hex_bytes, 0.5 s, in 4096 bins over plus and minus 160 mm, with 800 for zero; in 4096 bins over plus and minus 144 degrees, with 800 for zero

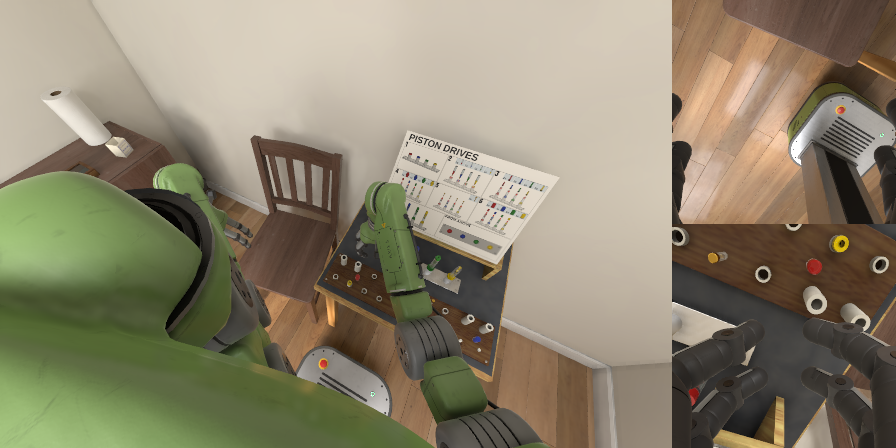R 114 692 358, 0 100 1, -100 0 5, 24, tips 18 -20 147, 18 20 146, -18 19 146, -18 -20 147. L -338 646 365, 0 100 0, 100 0 4, 126, tips 18 74 147, 18 -74 147, -18 -74 147, -18 74 147. Base. Camera 831, 0 84 55, 100 0 0

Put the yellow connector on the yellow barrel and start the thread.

A4CB68A8F8017FF4ACCF7800800800800800800800800800800800800800800800800800800000800800800800800800800800800800800800800800800
